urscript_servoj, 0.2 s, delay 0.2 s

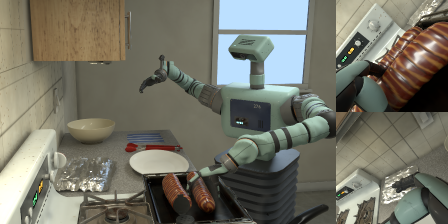R joints -66 57 99 140 125 -52 124, 280 -406 337, 73 66 -15, 55 -71 -44, 81, tips 13 -10 103, 18 89 104, 3 90 105. L joints 88 51 -86 81 97 -29 14, 629 80 64, 17 -16 -97, -68 69 -24, 81, tips 13 15 101, 18 -82 105, 3 -83 105. Torso joints 256. Camera 1599 646 562, -79 -57 -20, -59 81 1
servoj([-1.1483, 0.9995, 1.7295, 2.4456, 2.1795, -0.9142, 2.1720]) # right
rq_move(0) # right
set_thumb([0.013, -0.010, 0.103]) # right
set_index([0.018, 0.089, 0.104]) # right
set_middle([0.003, 0.090, 0.105]) # right
servoj([1.5416, 0.8875, -1.5035, 1.4208, 1.6978, -0.5084, 0.2390]) # left
rq_move(0) # left
set_thumb([0.013, 0.015, 0.101]) # left
set_index([0.018, -0.082, 0.105]) # left
set_middle([0.003, -0.083, 0.105]) # left
set_torso([0.256])

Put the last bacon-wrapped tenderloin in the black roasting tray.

servoj([-1.1486, 1.0013, 1.7288, 2.4443, 2.1781, -0.9135, 2.1725]) # right
servoj([1.5368, 0.8919, -1.5000, 1.4241, 1.6957, -0.5005, 0.2341]) # left
rq_move(19) # left
set_thumb([0.014, 0.004, 0.104]) # left
set_index([0.018, -0.083, 0.106]) # left
